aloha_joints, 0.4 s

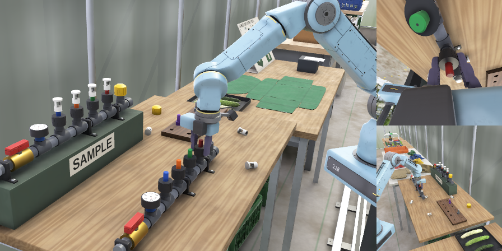R joints 8 44 4 86 -19 59 -50, 640 -60 83, 1 0 -100, 51 -86 0, 32. Torso joints 512. Base. Camera 1078 882 571, -35 -86 -37, -93 36 5
[0.143, 0.761, 0.062, 1.500, -0.323, 1.023, -0.880, 0.44, 0.512, 0.000, 0.000, 0.000]

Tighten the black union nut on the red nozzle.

[-0.018, 0.801, -0.203, 1.430, -0.108, 1.088, -0.143, 0.33, 0.512, 0.000, 0.000, 0.000]
